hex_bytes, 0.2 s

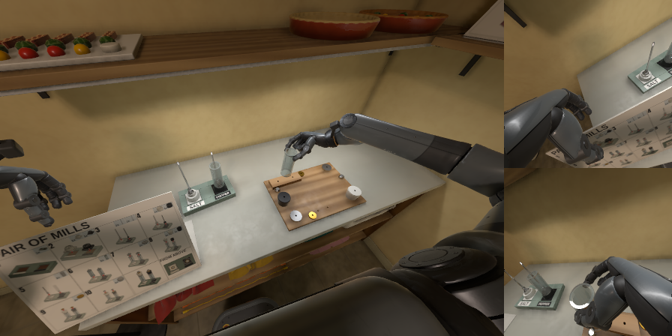R 156 442 492, -70 65 -30, -31 11 95, 26, tips 16 15 124, 26 71 125, 6 45 63, -13 42 57. L -448 342 190, 17 94 -30, 50 -35 -79, 59, tips 17 -9 124, 27 -85 125, 6 -85 125, -16 -85 121. Base. Head -16 47. Camera 679, 0 73 68, 100 0 0

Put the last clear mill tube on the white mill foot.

A1383D91F7F27FF816E27800800800800800800800800800800800800800800800800800800607800800800800800800800800800800800800800800800800800
